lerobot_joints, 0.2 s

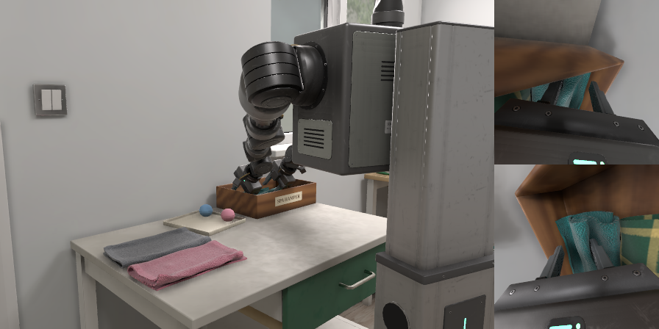R joints 59 -8 14 21 -2 -38 -114, 842 -148 51, 66 22 -72, -68 -23 -69, 50. L joints 68 -19 -82 9 -26 -37 18, 786 19 50, 68 14 -72, 68 23 69, 50. Torso joints 752. Base. Camera -635 638 410, 90 -42 -15, -42 -91 0
{"right_j1.pos": 58.9, "right_j2.pos": -7.6, "right_j3.pos": 14.2, "right_j4.pos": 20.8, "right_j5.pos": -2.0, "right_j6.pos": -37.7, "right_j7.pos": -113.7, "right_grip.pos": 46, "left_j1.pos": 68.3, "left_j2.pos": -18.9, "left_j3.pos": -81.7, "left_j4.pos": 8.9, "left_j5.pos": -25.8, "left_j6.pos": -36.5, "left_j7.pos": 18.1, "left_grip.pos": 45, "t1.pos": 751.6, "forward.pos": 0.0, "left.pos": 0.0, "turn_left.pos": 0.0}

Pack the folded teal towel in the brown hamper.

{"right_j1.pos": 58.8, "right_j2.pos": -7.7, "right_j3.pos": 14.0, "right_j4.pos": 20.7, "right_j5.pos": -1.8, "right_j6.pos": -37.6, "right_j7.pos": -113.8, "right_grip.pos": 46, "left_j1.pos": 68.5, "left_j2.pos": -19.0, "left_j3.pos": -83.5, "left_j4.pos": 8.9, "left_j5.pos": -26.9, "left_j6.pos": -35.8, "left_j7.pos": 20.2, "left_grip.pos": 46, "t1.pos": 751.5, "forward.pos": 0.0, "left.pos": 0.0, "turn_left.pos": 0.0}
